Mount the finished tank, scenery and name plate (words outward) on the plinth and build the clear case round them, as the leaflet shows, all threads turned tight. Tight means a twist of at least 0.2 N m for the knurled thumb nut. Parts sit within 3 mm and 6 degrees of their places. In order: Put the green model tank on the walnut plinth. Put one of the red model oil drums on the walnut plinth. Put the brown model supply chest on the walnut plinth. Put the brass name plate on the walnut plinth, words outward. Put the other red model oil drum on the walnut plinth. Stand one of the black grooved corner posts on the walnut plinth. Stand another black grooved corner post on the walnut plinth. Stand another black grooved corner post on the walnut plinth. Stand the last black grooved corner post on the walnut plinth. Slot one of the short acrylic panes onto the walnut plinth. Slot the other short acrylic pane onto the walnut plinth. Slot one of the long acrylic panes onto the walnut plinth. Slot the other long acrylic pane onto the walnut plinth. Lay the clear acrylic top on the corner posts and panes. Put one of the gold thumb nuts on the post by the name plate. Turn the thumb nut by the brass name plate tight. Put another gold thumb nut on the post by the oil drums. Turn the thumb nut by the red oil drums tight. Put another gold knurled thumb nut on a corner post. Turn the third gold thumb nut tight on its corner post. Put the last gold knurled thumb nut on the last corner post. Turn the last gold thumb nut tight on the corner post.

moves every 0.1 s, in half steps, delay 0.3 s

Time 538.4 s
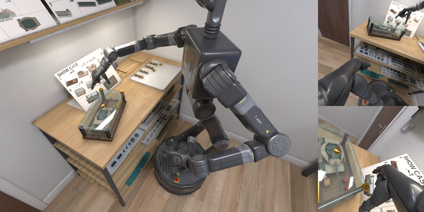C544 R400666462493600498420493440072t515488623i515606624m506543575r490540566l478539559e483618528 L521690357513566574598479502096t515512623i521394624m504394625r487393622l472396602e613639337

R574498589500524500500t500509499
R576500589500524500500t500510500
R574500591500524498500t500511500i500495499
R572500590499524496500t500511500i500491500
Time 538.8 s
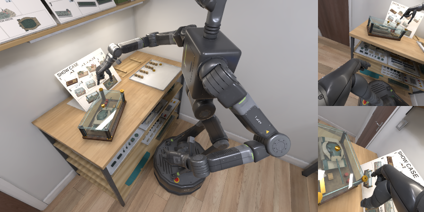C544 R409662473493600498414494449048t515503625i515590627m506543575r490540566l478539559e494615540 L521690357513566574598479502096t515512623i521394624m504394625r487393622l472396602e613639337

R572500588500522498500t500510500i500490500
R574500587500522498500i500490500
R572500590500524498500t500501500i500490500
R574500589499524496500t500502500i500495500
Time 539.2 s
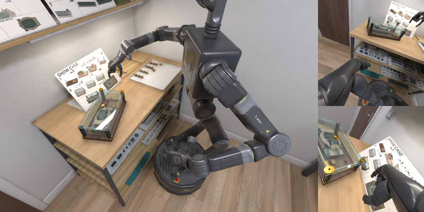C544 R423662490493600499407494463035t515515625i515585626m506543575r490540566l478539559e507610551 L522690357513566574598479502096t515512623i521394624m504394625r487393622l472396602e613639337

R572500590500524498500t500502499i500496499
R572500588500524498500t501511498i501489498m500500497r500501498l501500498
R572500588500524498500t500501500i500499500m500500499r500501500l501500500e575418507
R574500589500524498500e579422500
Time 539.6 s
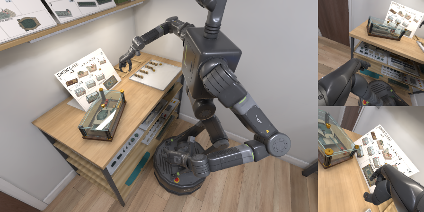C544 R440662510494600500402494480023t515520625i515574626m506543575r490540566l478539559e529593561 L522690357513566574598479502096t515512623i521394624m504394625r487393622l472396602e613639337

R572500588500524498500t499495501m500500502r500500501
R574500589500524498500
R572500588500522498500
R572498588500524498500
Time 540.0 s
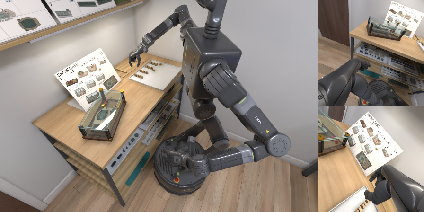C544 R453663526494600500400495495018t515524624i515571625m506543573r490541566l479539559e540580562 L522690357513566574598479502096t515512623i521394624m504394625r487393622l472396602e613639337

R572498588500524498500
R572500590500524498500
R572504588500524498500
R569512584500524498500
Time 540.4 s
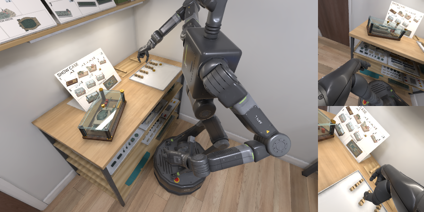C544 R468663544495600501401495511021t515522625i515572626m506543574r490540566l479539559e554568559 L522690357513566574598479502096t515512623i521394624m504394625r487393622l472396602e613639337

R552544562500516498500
R531580538500510498500
R512608517
R501610504
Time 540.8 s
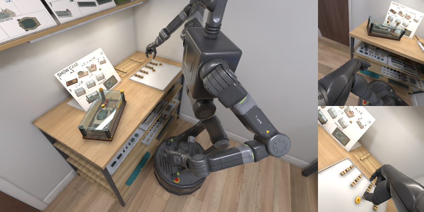C544 R482664562496600501404496528021t515522625i515572626m506543575r490540566l479539559e564563555 L522690357513566574598479502096t515512623i521394624m504394625r487393622l472396602e613639337

R496592499
R498566496
R499534496
hold
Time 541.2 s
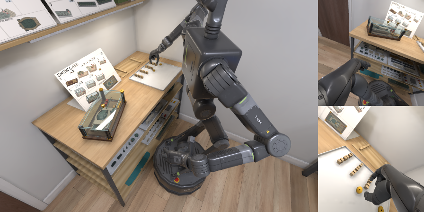C544 R487683568497600500405497532021t515521625i515572626m506543575r490540566l479539559e566580559 L522690357513566574598479502096t515512623i521394624m504394625r487393622l472396602e613639336

hold
hold
hold
hold
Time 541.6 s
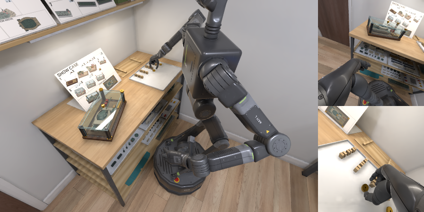C544 R487692567497600501405497532021t515521625i515572626m506543575r490540566l479539559e565589559 L522690357513566574598479502096t515512623i521394624m504394625r487393622l472396602e613639337

hold
R498496496
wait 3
R498514498
R496530499
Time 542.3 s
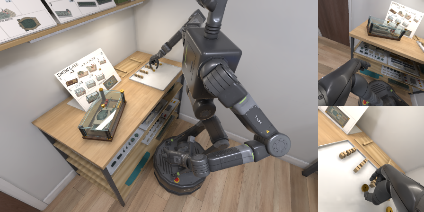C544 R487692567497600501405497532021t515521625i515572626m506543575r490540566l479539559e565588559 L522690357513566574598479502096t515512623i521394624m504394625r487393622l472396602e613639337

R496534499
R498528498
R500516498
hold
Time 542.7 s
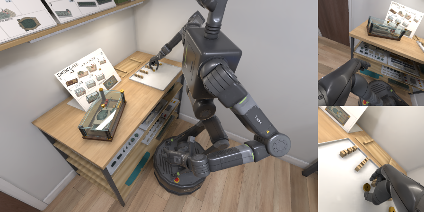C544 R486696567497600501405497532021t515521625i515572626m506543575r490540566l479539559e565591560 L522690357513566574598479502096t515512623i521394624m504394625r487393622l472396602e613639337

hold
Rt500504500i500497500
R498498498t500506500i500494500
Rt500506500
Rt500505500i500494500
